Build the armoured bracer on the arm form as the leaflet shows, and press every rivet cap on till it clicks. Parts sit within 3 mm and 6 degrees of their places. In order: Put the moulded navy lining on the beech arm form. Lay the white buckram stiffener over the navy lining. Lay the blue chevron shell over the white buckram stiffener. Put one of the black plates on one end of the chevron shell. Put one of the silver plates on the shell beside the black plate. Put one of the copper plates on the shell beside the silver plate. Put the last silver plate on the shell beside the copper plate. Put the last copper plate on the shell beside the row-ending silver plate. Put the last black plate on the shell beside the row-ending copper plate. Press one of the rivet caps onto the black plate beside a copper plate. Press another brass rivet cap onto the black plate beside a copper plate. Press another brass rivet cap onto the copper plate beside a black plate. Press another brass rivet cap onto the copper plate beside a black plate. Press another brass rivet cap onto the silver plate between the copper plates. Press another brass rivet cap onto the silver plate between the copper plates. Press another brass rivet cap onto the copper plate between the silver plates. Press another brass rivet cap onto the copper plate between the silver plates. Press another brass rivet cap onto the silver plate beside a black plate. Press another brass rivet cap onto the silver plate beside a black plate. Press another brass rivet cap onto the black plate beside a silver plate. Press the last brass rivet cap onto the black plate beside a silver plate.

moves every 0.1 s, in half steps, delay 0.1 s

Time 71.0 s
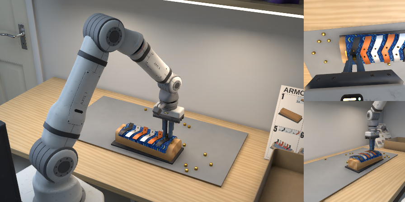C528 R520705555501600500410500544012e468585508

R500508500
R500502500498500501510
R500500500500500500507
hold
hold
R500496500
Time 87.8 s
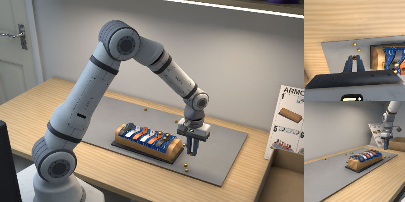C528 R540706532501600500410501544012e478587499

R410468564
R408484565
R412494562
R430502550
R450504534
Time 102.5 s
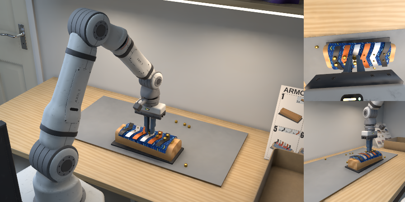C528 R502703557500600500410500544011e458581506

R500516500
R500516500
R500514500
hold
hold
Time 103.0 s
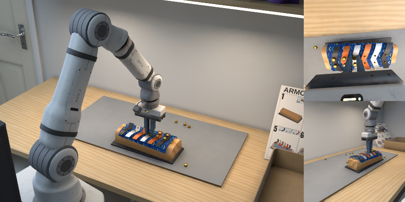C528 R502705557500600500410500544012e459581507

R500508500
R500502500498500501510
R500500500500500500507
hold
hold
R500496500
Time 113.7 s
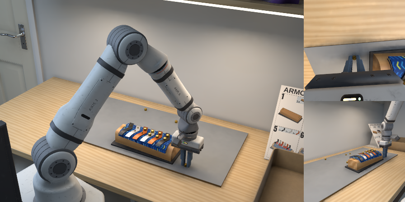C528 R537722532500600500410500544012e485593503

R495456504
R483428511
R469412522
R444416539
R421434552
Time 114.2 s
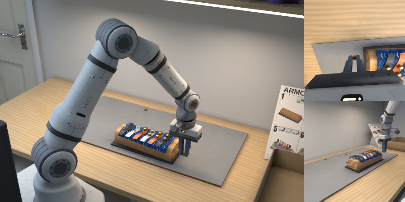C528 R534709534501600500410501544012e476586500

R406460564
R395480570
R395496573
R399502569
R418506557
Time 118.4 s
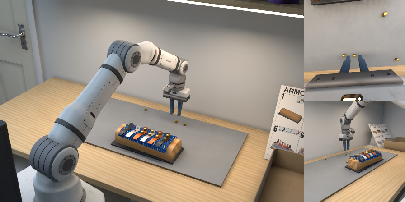C528 R531712610500600499410500544025e480616541

R502522503
R500510500
R500504500
hold
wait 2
R500514503
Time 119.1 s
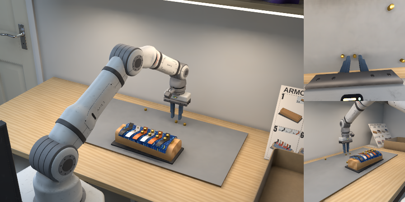C528 R532717611500600500410500544025e481620543

R502528506
R502528506
R501518502500500500475
R500508500
hold
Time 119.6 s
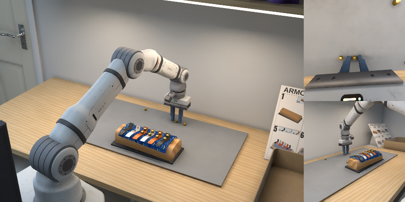C528 R532722612500600500410500544023e482623544

hold
hold
hold
R500496500
R499480498
R493460495
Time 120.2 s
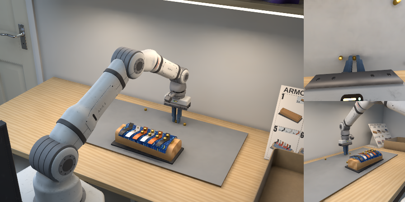C528 R532722612500600500410500544011e482623544

R482438484
R468426469
R452428452
R438440437
R426456429
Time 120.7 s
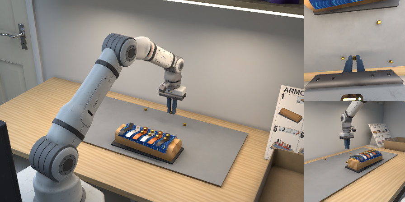C528 R524705604501600500410500544011e476609537

R421468422
R417478418
R416484416
R417492418
R422498424
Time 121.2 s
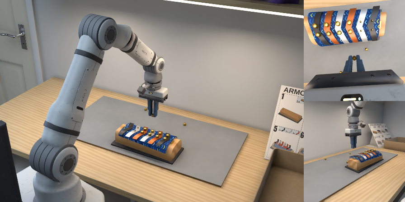C528 R503699583501600501410500544011e462589521

R439502439
R455506456
R473508475
R486508488
R496506495
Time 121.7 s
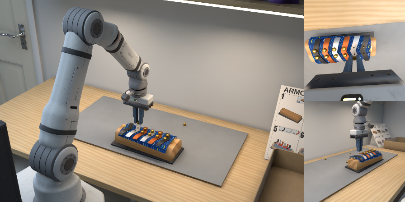C528 R490700571500600500410500544011e453581511

hold
hold
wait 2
R499508498
R500516497
R502518499
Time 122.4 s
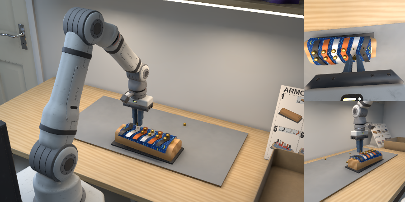C528 R490702570500600500410500544011e453582511

R500518500
R499518498
R499516498
R499512498
R500512497
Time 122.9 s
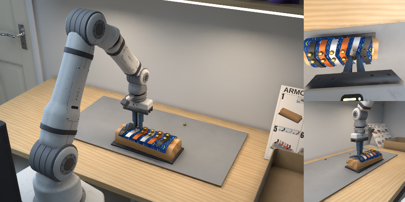C528 R490705571500600501410500544011e455583513

hold
hold
R499506498
R499502498498500501510
R499500498498500501508
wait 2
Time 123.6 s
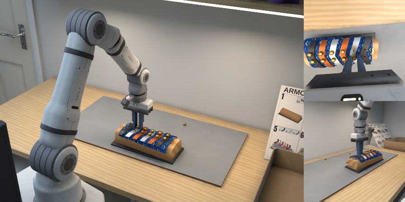C528 R490705570500600500410500544019e455583513

R500496500
R502482503
R511466507500500500505
R536468523
R562480543
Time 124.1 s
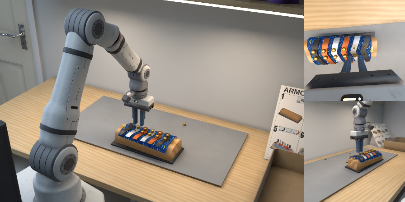C528 R491701571500600500410500544019e454582512

R587494561
R600502569
R604508571
R603512569
R599520567
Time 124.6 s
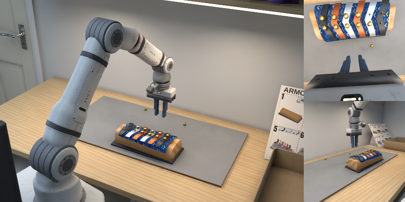C528 R516700588499600499410499544024e467592523

R596528564
R588542560
R577552552
R551554536
R529550520
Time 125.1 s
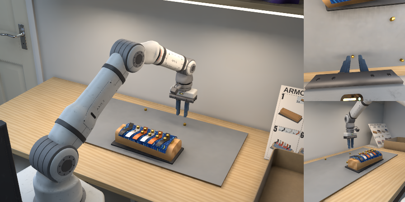C528 R538709603499600499410499544024e483614537

R512538508
R504524502
R501510502
R500502500
hold
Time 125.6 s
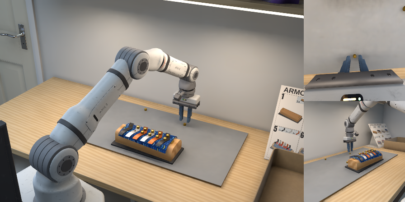C528 R541717605500600500410500544024e486622540

hold
hold
R500514503
R502528506
R502530506
R502518503502500499475
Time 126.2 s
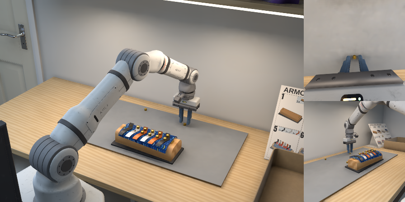C528 R541720606499600500410500544024e487624541

hold
R499502498
hold
hold
hold
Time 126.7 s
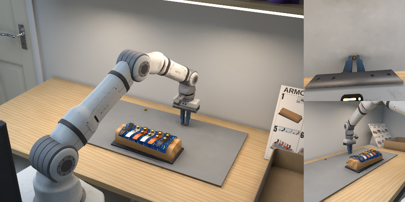C528 R541722606500600500410500544012e487625541

R500496500
R496480498
R492456493
R474434480
R454422465
R433428451
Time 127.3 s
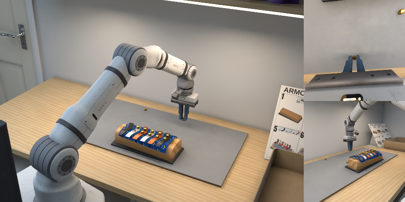C528 R538712603500600501410500544012e485618539

R419442439
R409460430
R402470424
R398480423
R397486421
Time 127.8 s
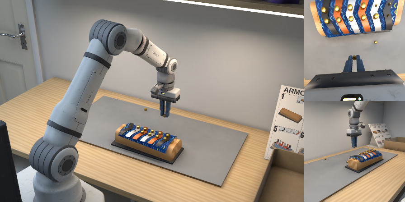C528 R515700586501600501410500544012e469594524

R397492421
R402496424
R420502438
R441506455
R465508475
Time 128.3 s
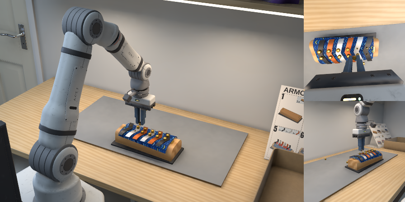C528 R491699568501600501410500544012e454581509

R482508486
R493506495
hold
hold
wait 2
R498508501
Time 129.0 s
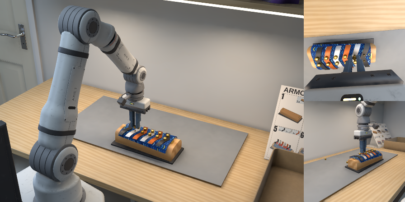C528 R487701565500600500410500544012e451579507

R497516500
R497518500
R500516500
R500518500
R500518500
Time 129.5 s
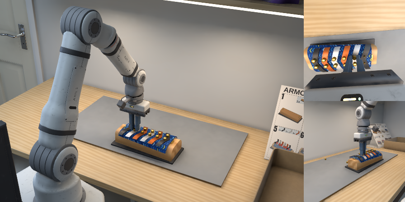C528 R487704565500600501410500544012e452580509

R499514498
hold
hold
R499508498
R499502498498500501510
R499500498498500501507
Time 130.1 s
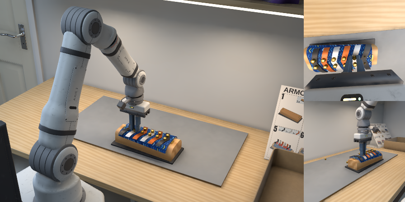C528 R487705565500600501410500544012e453581509

hold
hold
R501496502
R501482502
R501468504500500500506
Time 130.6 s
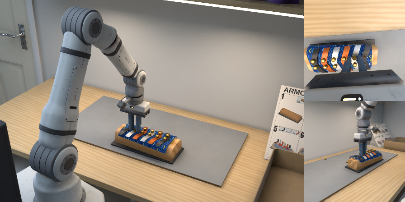C528 R487704565500600500410500544019e453581509

R503468526
R506480556
R511492591
R514498614
R515502626
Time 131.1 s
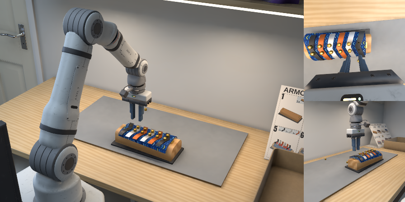C528 R489698579500600500410500544025e453582513

R515506628
R516510627
R515514626
R514522621
R513528617
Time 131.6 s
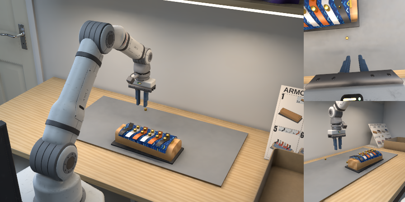C528 R493701613500600499410500544025e459598535

R513540607
R512550595
R508554568
R505550539
R504536518
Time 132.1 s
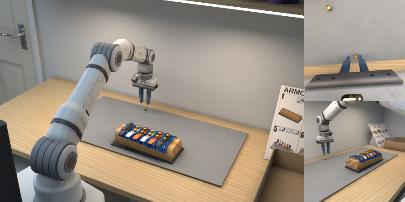C528 R496712636500600499410500544025e463622554

R502524506
R501512502
hold
hold
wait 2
R499514506
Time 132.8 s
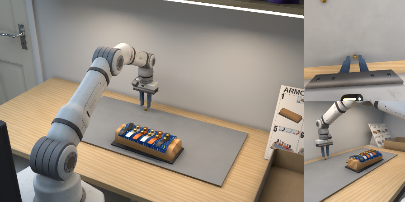C528 R496717638500600500410500544025e464627557

R501528512
R502530509
R501518504500500500475
hold
R500502500
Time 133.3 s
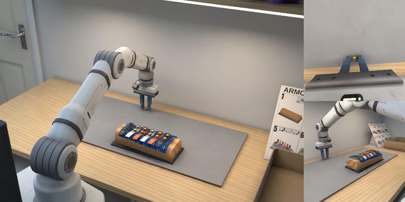C528 R496722639500600500410500544025e464631559

hold
hold
hold
R499496498
R498478497
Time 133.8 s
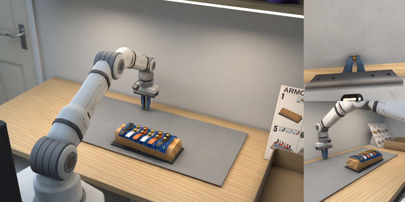C528 R496722639500600500410500544011e464631559

R498458491
R494436469
R489422445
R482426420
R479442402
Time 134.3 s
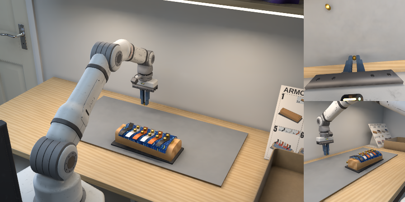C528 R495710633500600500410500544011e462619553

R476460389
R475470382
R473480376
R474486373
R475492375
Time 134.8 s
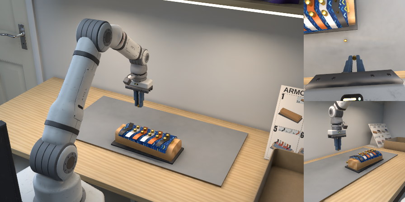C528 R489700604500600501410500544011e456594531

R475496382
R478502405
R485506430
R491508459
R494508477
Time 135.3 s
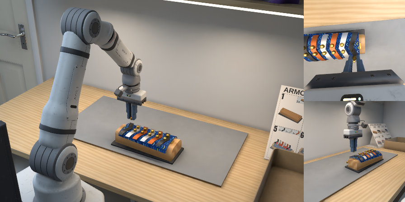C528 R483699577500600500410500544011e451582513

hold
R500502497
hold
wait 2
R501508502
R501516502
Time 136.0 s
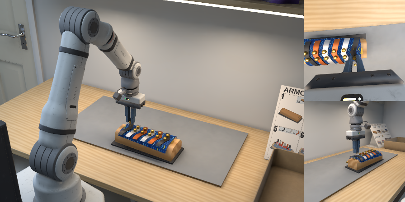C528 R482701574500600500410500544011e450581512

R500520500
R500518500
R500516500
R499516498
R499512498
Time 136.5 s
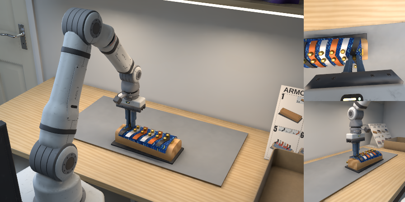C528 R482705574500600500410500544011e452583515

hold
hold
R499506498
R499502498500500500510
R499500498500500500508
hold
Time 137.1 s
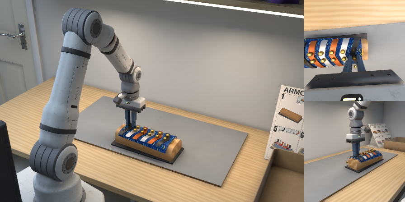C528 R482705574500600500410500544018e452583514

hold
R501496502
R501482502
R504468505500500500505
R508468517
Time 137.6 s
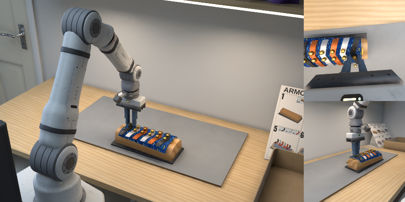C528 R483703575500600500410500544019e451582514

R517480535
R529502556
R537522570
R536550565
R528568552
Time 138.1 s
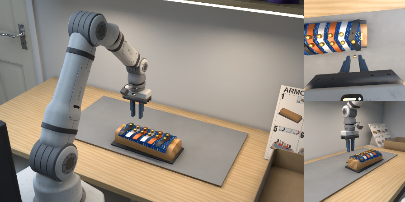C528 R489702587500600500410500544024e455586520

R516566530
R507552515
R502534503
R500520500
R499510498
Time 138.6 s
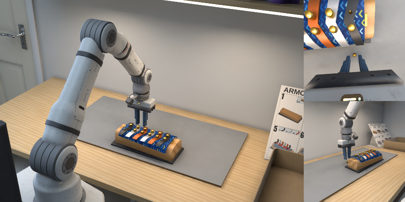C528 R492716593500600500410500544024e460596532

hold
R500500500
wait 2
R501514502
R501528504500502500500
R500528503
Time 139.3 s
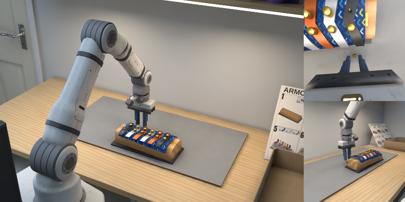C528 R492718593500600500410500544024e461597533

R500518500
R499508498
hold
R500500500
R500498500500500500475
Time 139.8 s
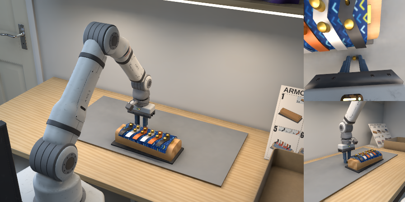C528 R492722594500600500411500545024e462599535

hold
R500500500
hold
hold
hold
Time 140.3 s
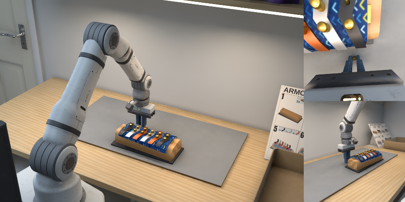C528 R493722594500600500411500545012e462599535

R500496500
R500480500
R500460500
R498434497
R493416488
R481416464
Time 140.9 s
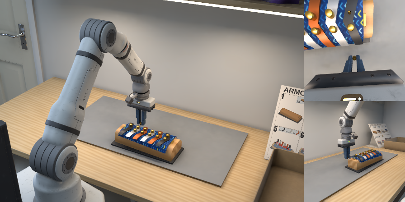C528 R492712593500600500411500545012e460595531

R468430436
R459454415
R455476411
R462492426
R472502445
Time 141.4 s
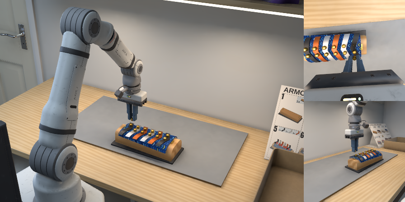C528 R483699575500600501411500545012e451582513

R482508468
R492510483
R498506494
hold
hold
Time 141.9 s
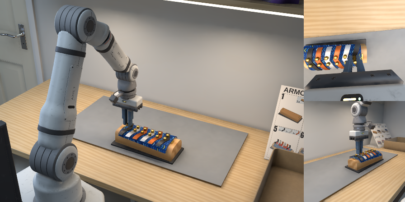C528 R480700569500600500411500545012e448579508

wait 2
R500508500
R499516498
R499520498
R498516501
R498516501
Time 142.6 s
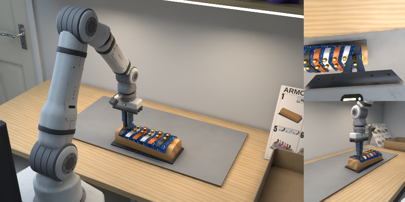C528 R480704569500600500411500545012e449580509

R499516498
R499514498
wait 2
R499506498
R500502500498498501510
R500500500498498501507
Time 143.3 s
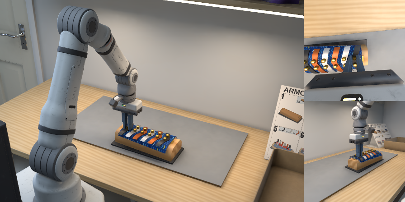C528 R479705569500600501411500545012e450580510

R500500500500500500500
hold
R500496500
R500480500
R500460500
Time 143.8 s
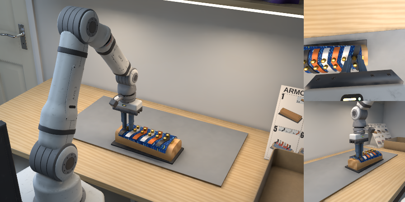C528 R479705569500600500410500544019e450581510

R498434497
R496416495
R494406489
R493404485500500500540
R491414482498500501540
